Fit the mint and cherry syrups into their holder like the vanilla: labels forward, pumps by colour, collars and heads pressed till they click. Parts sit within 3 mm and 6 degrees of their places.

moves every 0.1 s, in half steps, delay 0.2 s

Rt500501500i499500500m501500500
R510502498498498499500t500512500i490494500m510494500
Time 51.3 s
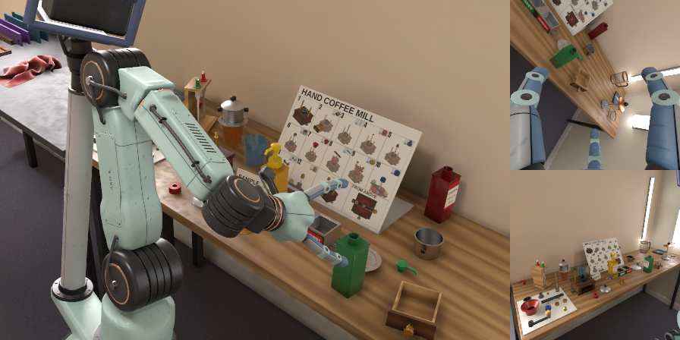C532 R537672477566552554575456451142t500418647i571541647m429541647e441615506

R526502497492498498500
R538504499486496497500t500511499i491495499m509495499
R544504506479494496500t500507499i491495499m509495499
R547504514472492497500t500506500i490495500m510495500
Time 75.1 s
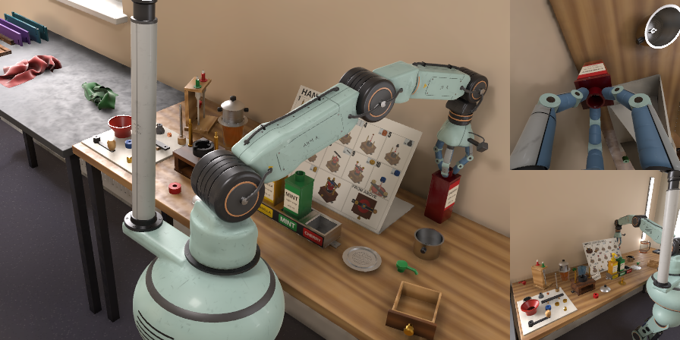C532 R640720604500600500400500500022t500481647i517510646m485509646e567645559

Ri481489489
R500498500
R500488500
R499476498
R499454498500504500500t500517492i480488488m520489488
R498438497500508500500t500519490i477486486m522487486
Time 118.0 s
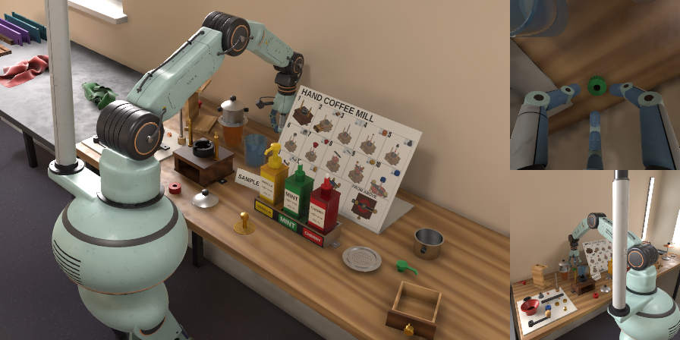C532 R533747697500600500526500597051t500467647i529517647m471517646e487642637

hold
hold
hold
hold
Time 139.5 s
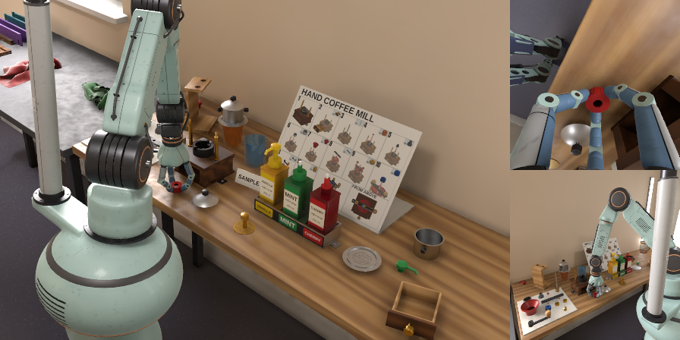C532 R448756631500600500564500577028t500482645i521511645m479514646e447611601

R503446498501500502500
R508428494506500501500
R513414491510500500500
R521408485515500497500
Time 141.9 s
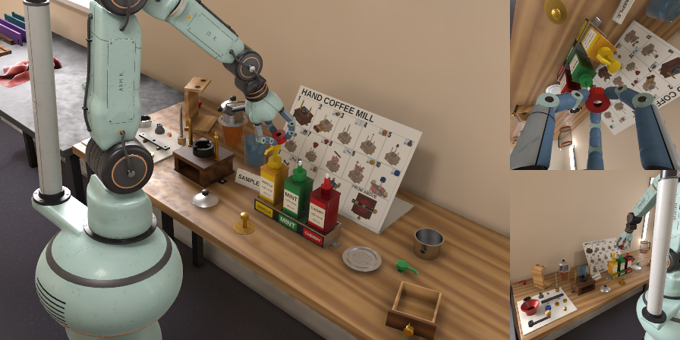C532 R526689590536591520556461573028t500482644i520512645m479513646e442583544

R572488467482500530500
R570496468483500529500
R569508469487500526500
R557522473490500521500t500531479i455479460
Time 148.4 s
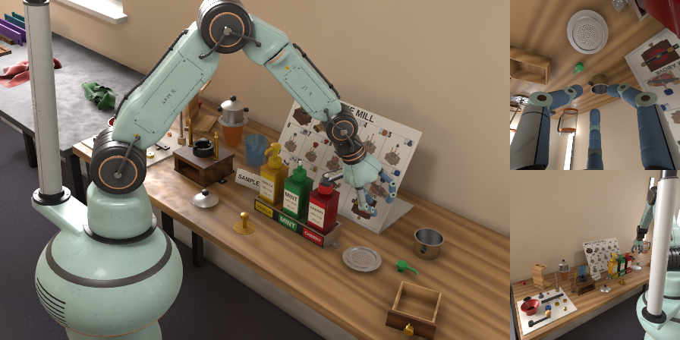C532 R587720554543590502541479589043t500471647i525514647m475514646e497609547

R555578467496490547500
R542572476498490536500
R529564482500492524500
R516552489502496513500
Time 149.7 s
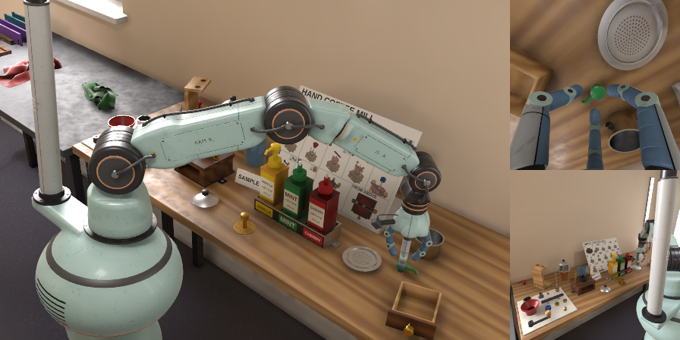C532 R601748544500600500534500594043t500471647i525514647m475515646e522650542

R501524504t500505500i495498500m504498500
R501522502
R501516502t500505500i495497500m504498500
R500508500t500505500i495497500m504498500
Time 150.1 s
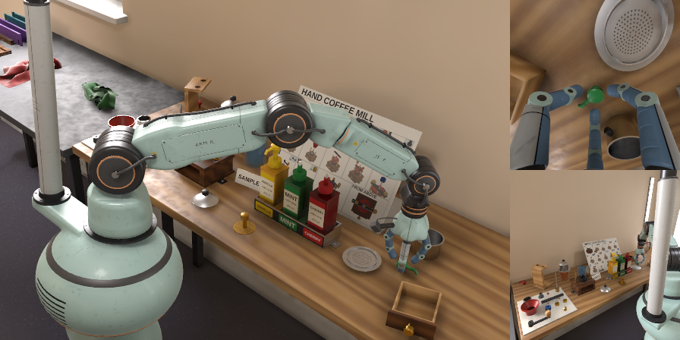C532 R602752545500600500534500594041t500471647i525514647m475514646e523653542

Rt500505500i495497500m504498500
Rt500505500i495497500m504498500
Rt500505500i495497500m504497500
Rt500501500i499499500m502499500
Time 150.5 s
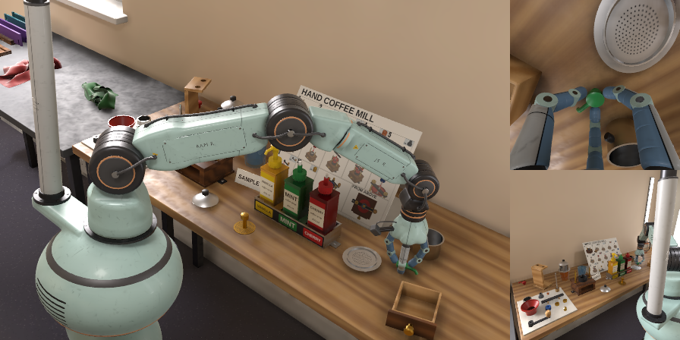C532 R602754545500600500534500594028t500478647i519511647m480512647e523654542

Rt500512494i484491491m515491492
Rt500524486i470483478m529483480
Rt500532478i461478465m538478467
Rt500526484i468481474m532481475
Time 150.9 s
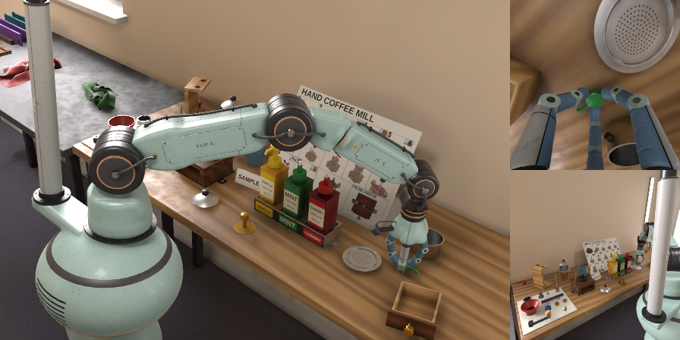C532 R602754545500600500534500594022t500482646i516509646m483510646e523654542

Rt500522488i473483481m528484481
R500498500
R500490500
R500478500
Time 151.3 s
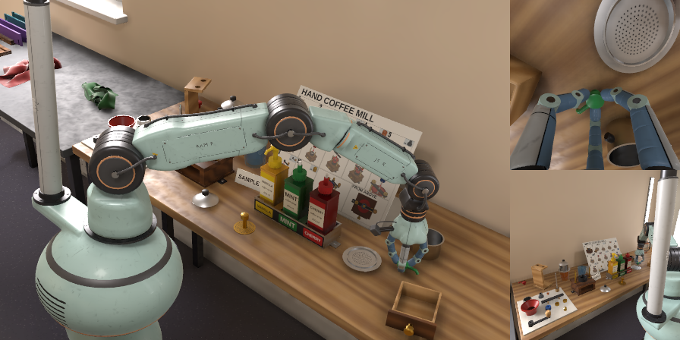C532 R602754545500600500534500594021t500483646i515510646m483511646e523654542

R498460501501504497500
R495444503500510493500
R487426509500518483500
R479414515502524472500
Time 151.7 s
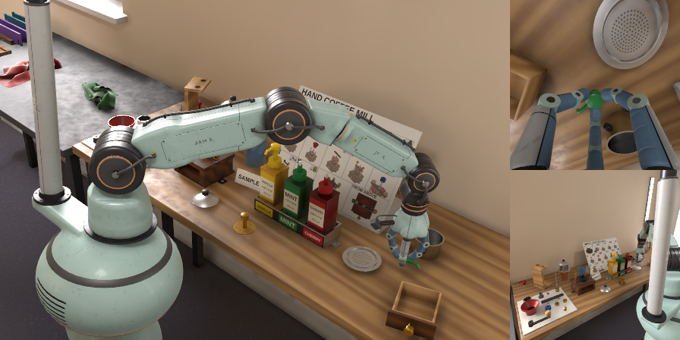C532 R602746545503600500537499593021t500482646i515510646m483511646e521647542

R468412520505530462500t500523487i471482479m529482479
R460422523508532458500
R453432527510534459500
R452436533517536461500
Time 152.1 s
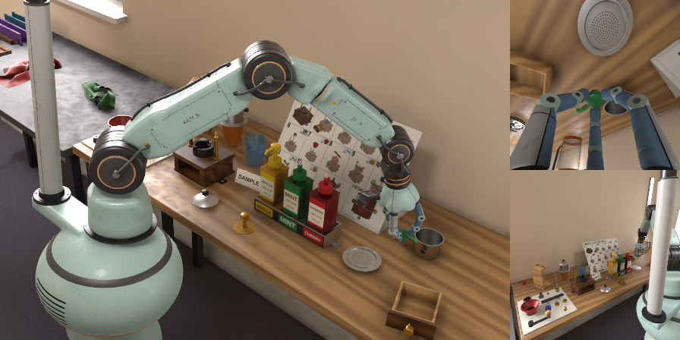C532 R596728549529596501553483583021t500482646i515510646m483510646e506619545

R446440538523538470500t500521488i473483480m528483480
R441442541527542479500
R439444545532542490500
R440448547535542498500
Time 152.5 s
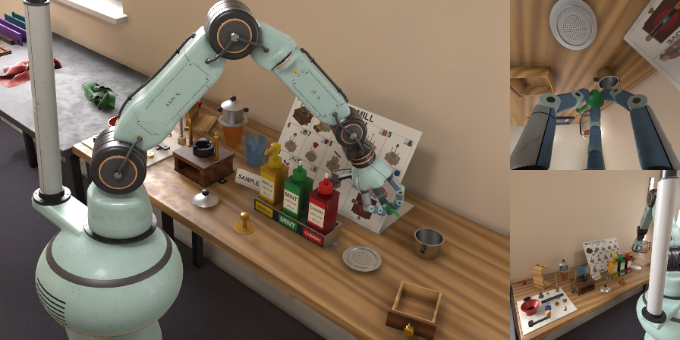C532 R585714557551586503568457560021t500482646i515509646m483510646e488602548

R438450548536544502500t500525486i470481477m531482477
R435452550537544504500t500528483i467479472m534480472
R435452550535542508500t500530480i464478468m537478468
R436452549534540513500
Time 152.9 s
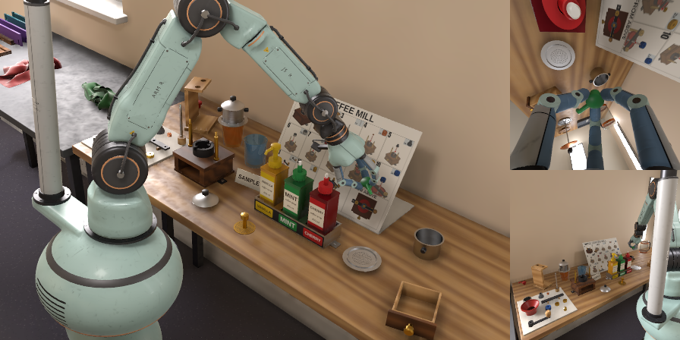C532 R571702568554584509581446522021t500482646i515509646m483510646e473593550

R440454547527538525500m536478469
R443456547521538537500t500530481
R447460546509534545500
R448464548502532549500
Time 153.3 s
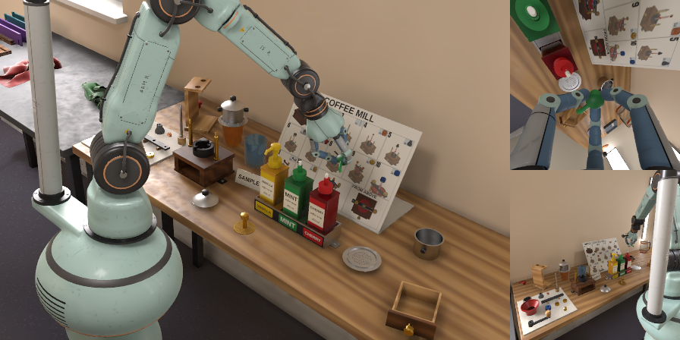C532 R559693577545588512589455490021t500483645i515509646m483510646e463588549

R448472548499530547500
R445480548495526545500
R449498542493522536500
R458518534494518526500
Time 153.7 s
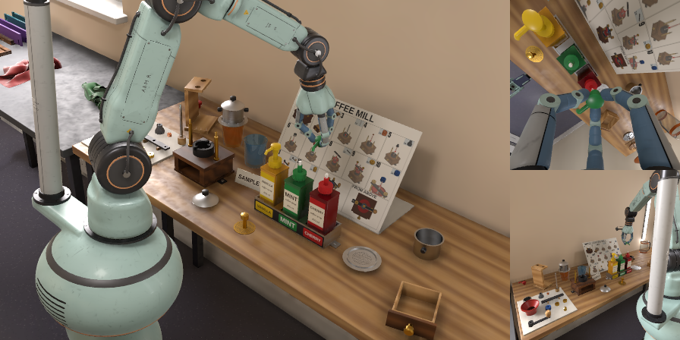C532 R545686588513599505593490466021t500483645i515509646m483510646e463589553

R474530523494512516500t500527483i466479472m534479472
R488532511497506507500t500522488i472482479m529482479
R497520502499504503500t500521489i473483481m527483481
hold
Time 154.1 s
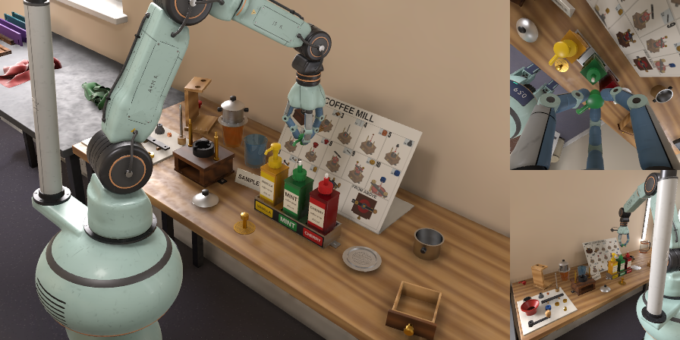C532 R538691593500600500590500457021t500482645i515509646m483510646e468592557

hold
hold
R500510500
R497520499
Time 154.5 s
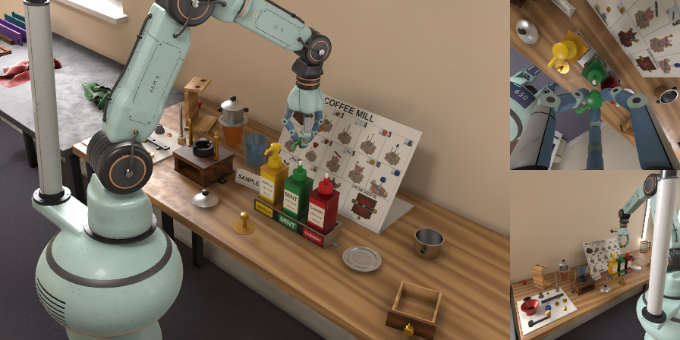C532 R538692593499600500590500456021t500482646i515509646m483510646e468592557

R497528499
R500532500
R500534500
R500530500500502500500
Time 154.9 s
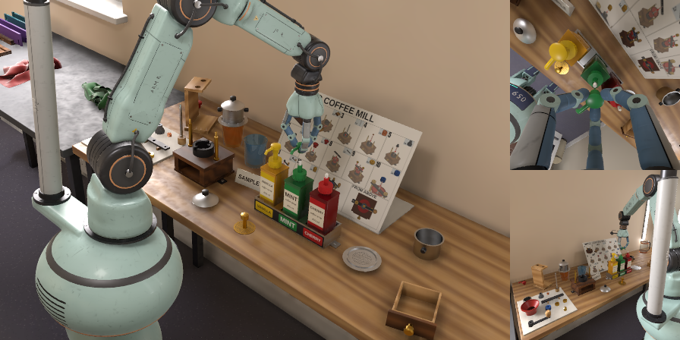C532 R538698593500600500590500456021t500482646i515509646m483510646e470593558

R500524500
R500522500
R500518500
R500518500
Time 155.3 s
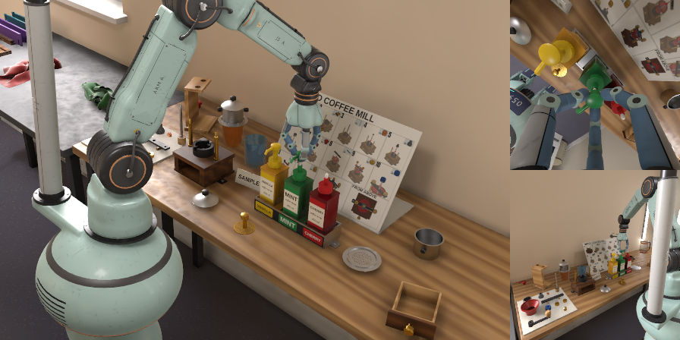C532 R538704593500600500589500455021t500482646i515509646m483510646e472595559

R500520500t500525485i470481477m531481476
R500522500t500528483i467480473m534480473
R500526500t500530480i464478469m536478469
R500522500
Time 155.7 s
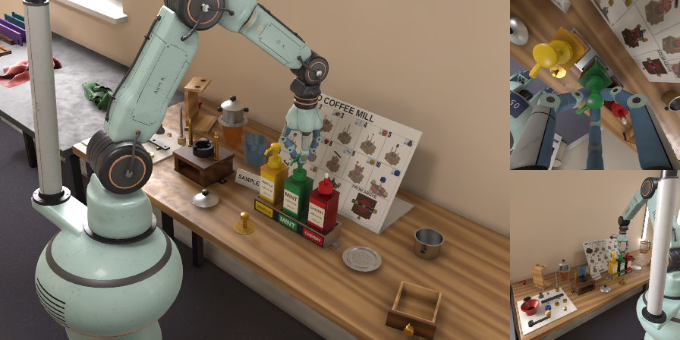C532 R538706593500600500589500455021t500482646i515509646m483510645e473595560

R500522500t500530480i464479468m536479470
R500520500t500530481i464479469
R500510500
R500498500
R500490500
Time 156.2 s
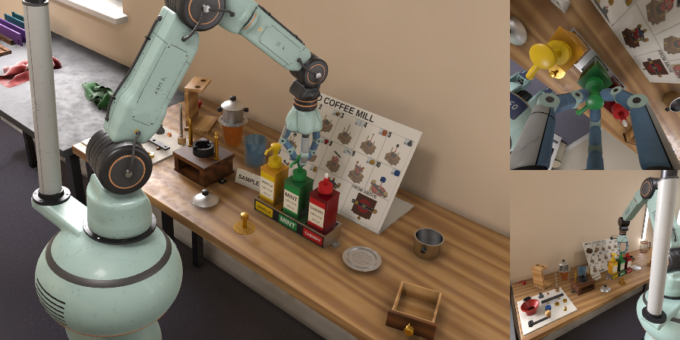C532 R538706593500600500589500455020t500482645i515509645m484510645e473595560

R500482500
R500482500t500528483i466481473m533480474
Rt500530480i464479468m536479470
hold
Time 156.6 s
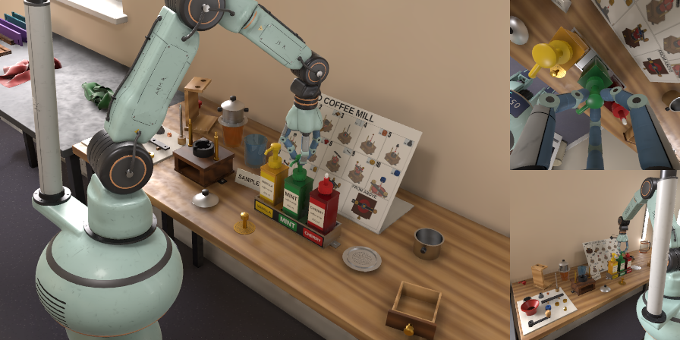C532 R538704593500600500589500455020t500482645i515509645m484510645e472595560

Rt500530481
hold
R499502498
R499508498t500524487i471483479m529483480
R500508500t500509497i489494495m511493495
